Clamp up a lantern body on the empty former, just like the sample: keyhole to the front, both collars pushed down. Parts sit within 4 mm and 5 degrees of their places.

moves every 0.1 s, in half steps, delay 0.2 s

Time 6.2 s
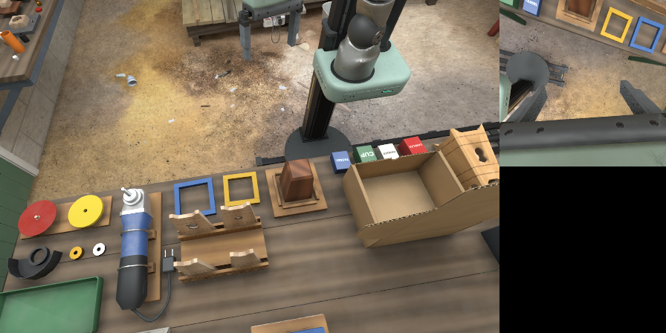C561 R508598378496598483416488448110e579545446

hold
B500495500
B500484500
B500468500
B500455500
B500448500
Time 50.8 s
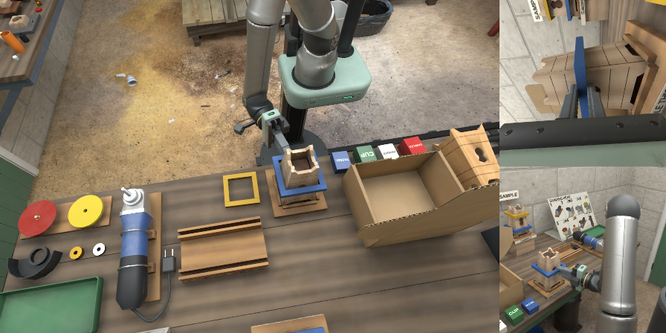C561 R522653337541499409500600499013e512565403

R500532500
R500524500
R500518500
R500512500
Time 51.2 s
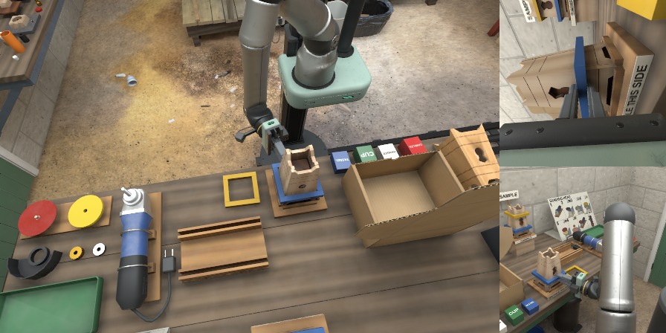C561 R522661337541499409500600499013e507572398

hold
hold
hold
R500500500500500500500
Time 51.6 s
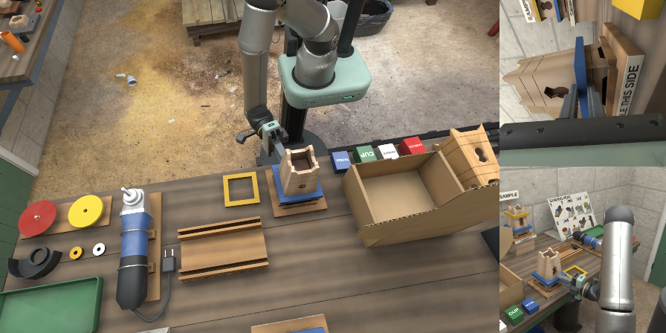C561 R522662337541498409501600498013e506573397

hold
hold
hold
R500500500500500500515
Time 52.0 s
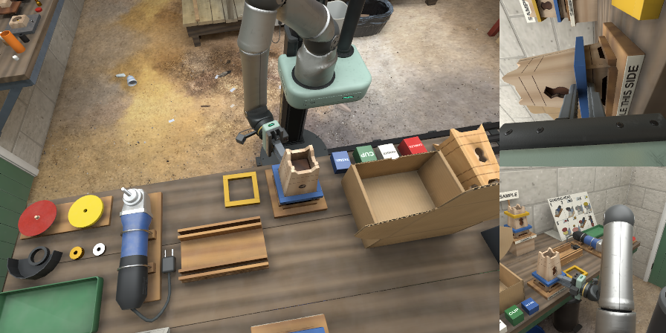C561 R522662337541498409501600498013e506573397

hold
hold
hold
R500500500
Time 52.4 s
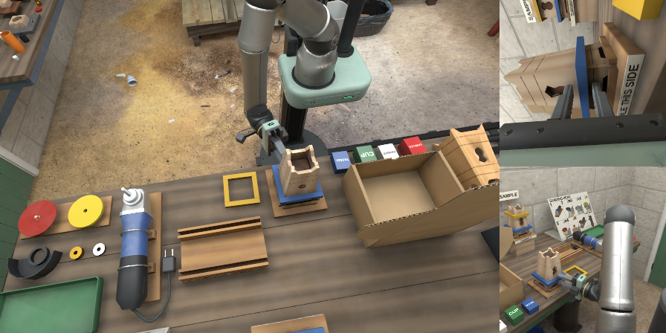C561 R522662337541498409501600498027e506573397

R494500513503500501500
R484498532504498502500
R474496531504496511500
R468498516506492522500
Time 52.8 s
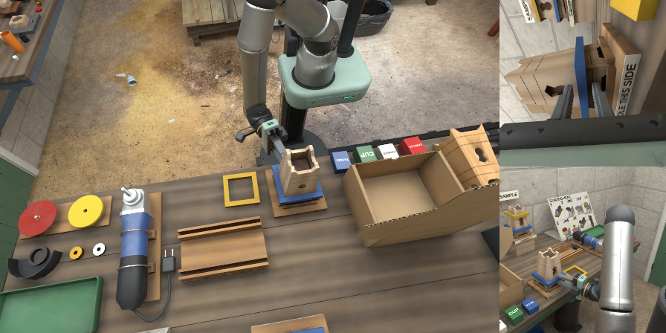C561 R520662340541500409500600500028e506572399

R466498505507488528500
R467498498509488532500
R469498495509488532500
R469498495509488532500
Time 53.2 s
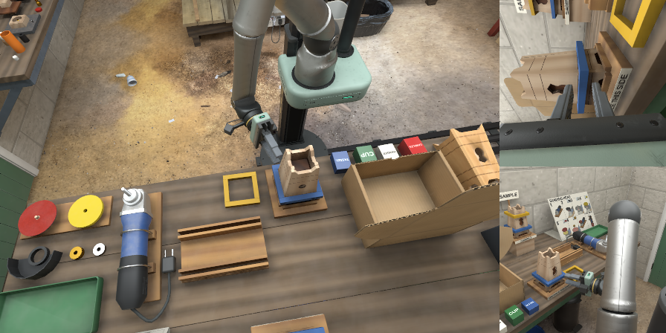C561 R513661342546513412479598504028e509567404

R468500496508488534500
R468498496508488534500
R466498497509488532500
R468498497509488532500
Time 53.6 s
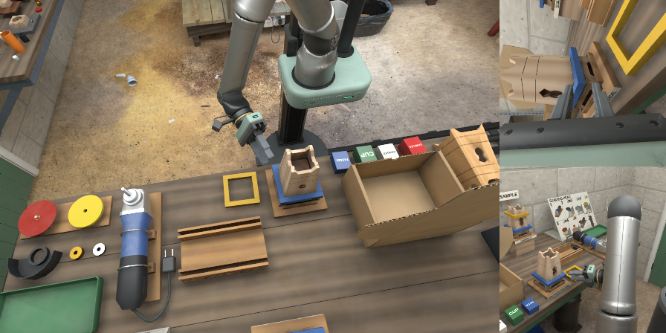C561 R506661341549531418455589507028e514562407

R468498496509488532500
R469498495507488533500
R469500495507488533500
R471502494509488532500
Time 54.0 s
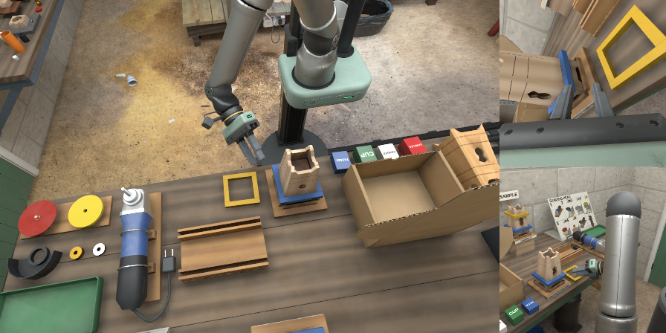C561 R499660341546548426434574507028e519559409

R474502492509488532500
R475504489507488533500
R479506487507488533500
R480508486509488532540
